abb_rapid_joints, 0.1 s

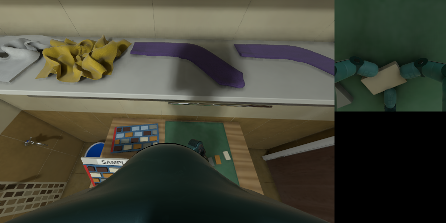R joints 39 -8 99 -40 -97 -83, 221 -204 10, 0 -1 -100, 75 66 0, 36, tips 0 -28 136, 21 12 135, -24 14 136. Torso joints 779. Base. Head 0 57. Camera 100 0 861, 54 0 -84, 0 -100 0
MoveAbsJ [38.9,-8.2,99.3,-39.9,-96.8,-82.7], vmax, fine, tool0;
g_MoveTo 36.0;
Set_thumb [0.0,-27.6,136.3];
Set_index [20.6,11.9,135.4];
Set_middle [-23.9,13.8,136.0];
Set_torso [779.3];
Set_base [0.0,0.0,0.0];
Set_head [0.1,57.3];

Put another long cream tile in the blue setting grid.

MoveAbsJ [38.6,-8.2,100.7,-40.2,-98.1,-83.7], vmax, fine, tool0;
g_MoveTo 20.0;
Set_thumb [0.0,-22.1,133.7];
Set_index [14.4,8.9,132.2];
Set_middle [-16.0,9.4,131.6];
Set_head [0.2,57.3];
